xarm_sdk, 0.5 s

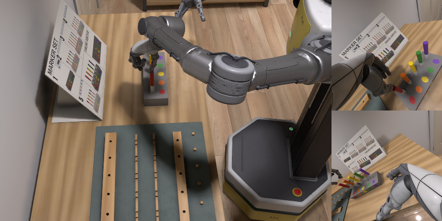R 527 -187 139, -2 90 -43, 91 -16 -38, 104, tips 9 -10 133, 25 112 135, 6 113 135, -11 113 131. L 655 154 180, -6 1 -100, -98 19 6, 24, tips 15 -31 134, 26 -71 136, 7 -71 135, -11 -43 71. Base. Camera 460 1104 1145, 8 -62 -78, -99 -13 0
right.set_servo_cartesian([526.5, -187.0, 139.3, -138.4, -55.3, 43.9])
right.set_gripper_position(850)
right.move_thumb(8.8, -10.0, 133.1)
right.move_index(24.8, 112.3, 134.9)
right.move_middle(6.5, 112.7, 135.3)
right.move_ring(-11.4, 113.1, 131.3)
left.set_servo_cartesian([655.4, 154.2, 180.4, 176.4, 0.0, -101.1])
left.set_gripper_position(197)
left.move_thumb(15.3, -30.7, 134.0)
left.move_index(26.0, -71.1, 135.7)
left.move_middle(7.2, -70.9, 135.0)
left.move_ring(-10.7, -43.5, 70.9)
base.move(0.0, 0.0, 0.0)

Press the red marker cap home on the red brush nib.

right.set_servo_cartesian([526.2, -187.3, 139.2, -138.5, -55.3, 44.0])
right.move_index(24.9, 112.2, 134.9)
right.move_middle(6.5, 112.7, 135.4)
right.move_ring(-11.4, 113.0, 131.4)
left.set_servo_cartesian([612.3, 190.4, 241.3, 176.4, 0.0, -101.1])
left.set_gripper_position(381)
left.move_thumb(12.9, -18.4, 134.0)
left.move_index(26.0, -83.1, 134.8)
left.move_middle(7.2, -83.4, 135.0)
left.move_ring(-10.7, -43.3, 70.2)
